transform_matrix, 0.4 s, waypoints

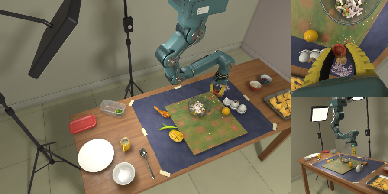R -53 -244 135, -1 0 -100, 80 59 -1, 28. Base. Camera -692 508 1070, 61 -25 -75, -38 -92 0
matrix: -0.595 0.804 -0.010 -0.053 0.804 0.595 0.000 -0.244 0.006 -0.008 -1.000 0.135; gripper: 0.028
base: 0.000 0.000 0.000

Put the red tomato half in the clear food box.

matrix: -0.630 0.777 -0.002 0.082 0.777 0.630 0.005 -0.183 0.005 0.002 -1.000 0.133; gripper: 0.026
